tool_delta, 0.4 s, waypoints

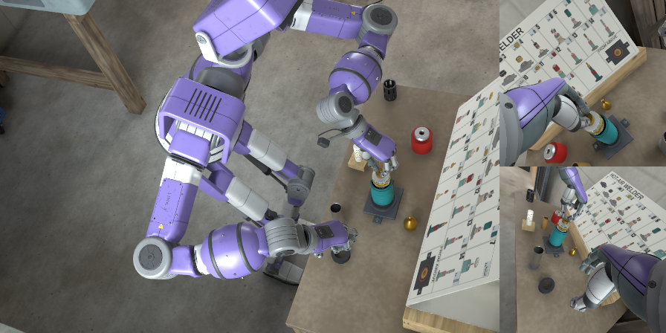R -115 1344 607, 1 100 0, 92 0 40, 58, tips 15 10 124, 24 84 126, 6 83 125, -10 40 66. L 18 1350 813, 3 100 -2, -86 3 50, 6, tips 15 -37 124, 24 -57 126, 7 -58 126, -10 -40 66. Base. Camera 1527, -20 82 53, 97 23 0

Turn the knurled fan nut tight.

R500500500500500499500t500500500i500500500m500500500r500500499 L499501509500499500501t500500500i499500500m500500500r500500501 B500499500
